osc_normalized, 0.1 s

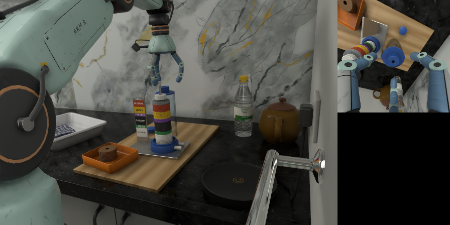R 647 -93 225, -1 0 -100, 89 -46 -1, 83, tips 0 -50 147, 43 25 147, -42 25 147. Base. Camera -265 -252 369, 95 16 -28, 14 -99 -7

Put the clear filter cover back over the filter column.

[0.000, 0.000, 0.000, 0.000, 0.000, 0.000, -0.17, 0.000, 0.000, 0.000, 0.000, 0.000, 0.000, 0.000, 0.000, 0.000, 0.000, 0.000, 0.000]
